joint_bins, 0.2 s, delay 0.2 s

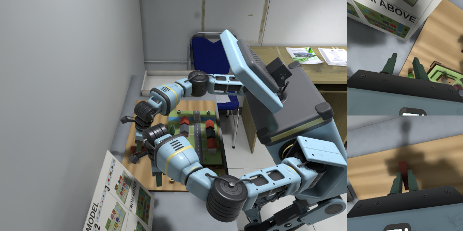R joints 126 6 -97 55 -92 79 -132, 677 -41 55, 21 1 -98, 4 -100 0, 15. L joints 135 35 -95 88 100 -93 63, 568 192 122, 0 0 -100, 18 -98 0, 43. Torso joints 334. Base. Camera 481 906 952, 3 -80 -60, -100 -3 -1

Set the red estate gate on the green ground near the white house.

141 132 134 140 134 141 134 24 128 128 128 128 128 128 128 101 128 128 128 128
